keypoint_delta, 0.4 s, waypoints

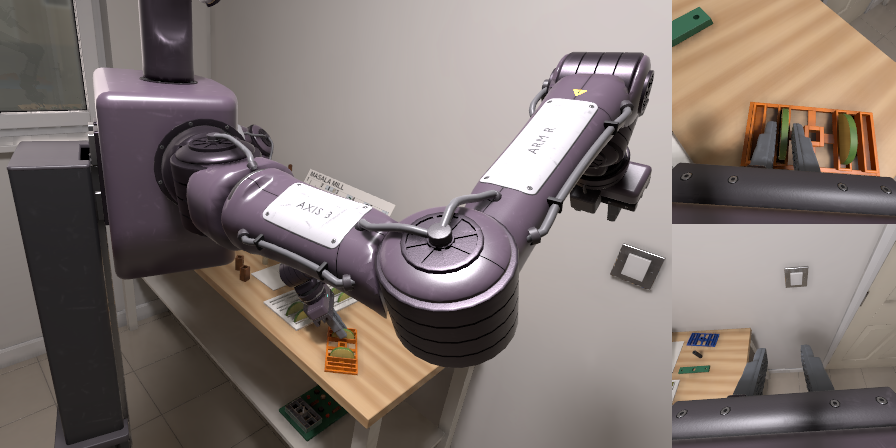R 425 193 602, 55 62 56, 71 0 -70, 37. L 87 687 886, 62 78 -2, -3 0 -100, 17. Base. Camera 721, 4 40 92, 99 -10 0

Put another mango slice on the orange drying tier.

R500500500 L499457499500501508496501508 B500500500
